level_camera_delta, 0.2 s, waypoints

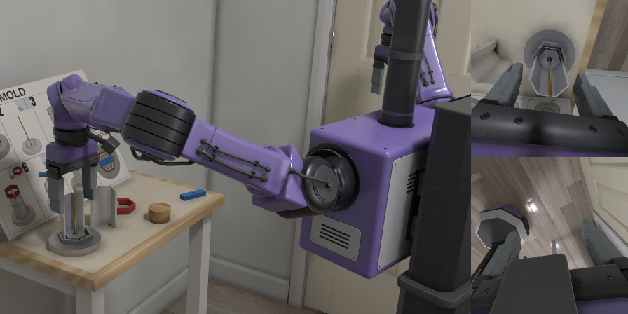R 464 434 1873, 0 100 0, 70 0 71, 94. L -291 547 1213, 0 100 0, -54 0 -84, 75. Base. Camera 648, 2 34 94, 100 -6 0

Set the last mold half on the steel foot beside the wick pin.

R500500500 L500485500 B500500500
